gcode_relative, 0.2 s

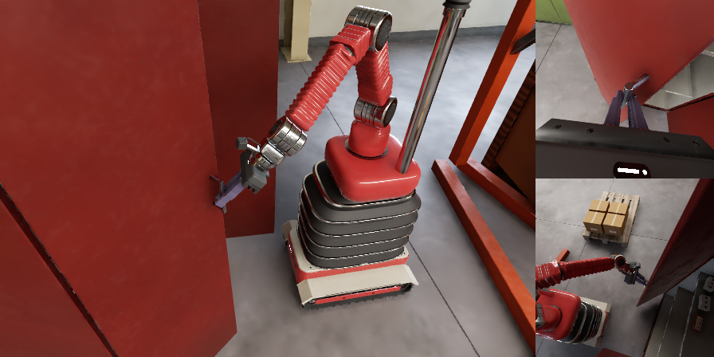R 637 363 990, 66 -5 -75, -8 -100 0, 14. Camera 630 1076 1685, -13 -74 -66, -98 18 0

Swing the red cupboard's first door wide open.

G91 G1 X-22.8 Y42.2 Z0.1 A0.0 B-0.2 C-0.1 S0.2
